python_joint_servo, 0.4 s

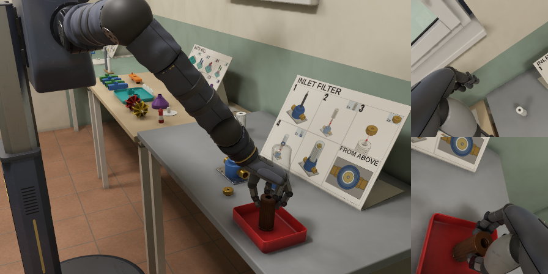R joints 3 102 -55 97 26 -13 93, 371 -623 77, 0 0 -100, 89 -46 0, 28, tips 15 26 124, 24 68 125, 6 70 125, -10 43 55, -22 42 50. L joints 126 -5 -81 54 -96 97 -121, 554 -94 595, 0 0 -100, -100 0 0, 96, tips 15 12 123, 21 -106 124, 4 -106 125, -13 -107 122, -28 -104 102. Torso joints 779. Camera -172 -1296 595, 45 81 -38, 87 -49 -1
right.servo_j([0.049, 1.785, -0.951, 1.688, 0.447, -0.232, 1.627])
right.gripper.move(0.028)
right.move_thumb(0.015, 0.026, 0.124)
right.move_index(0.024, 0.068, 0.125)
right.move_middle(0.006, 0.070, 0.125)
right.move_ring(-0.010, 0.043, 0.055)
right.move_little(-0.022, 0.042, 0.050)
left.servo_j([2.205, -0.090, -1.408, 0.948, -1.676, 1.696, -2.110])
left.gripper.move(0.096)
left.move_thumb(0.015, 0.012, 0.123)
left.move_index(0.021, -0.106, 0.124)
left.move_middle(0.004, -0.106, 0.125)
left.move_ring(-0.013, -0.107, 0.122)
left.move_little(-0.028, -0.104, 0.102)
torso.move(0.779)

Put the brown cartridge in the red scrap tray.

right.servo_j([0.055, 1.768, -0.956, 1.678, 0.437, -0.237, 1.627])
right.gripper.move(0.033)
right.move_thumb(0.015, 0.023, 0.124)
right.move_index(0.024, 0.071, 0.125)
right.move_middle(0.005, 0.073, 0.125)
right.move_ring(-0.011, 0.044, 0.055)
right.move_little(-0.022, 0.041, 0.051)
left.servo_j([2.205, -0.093, -1.409, 0.943, -1.677, 1.696, -2.113])
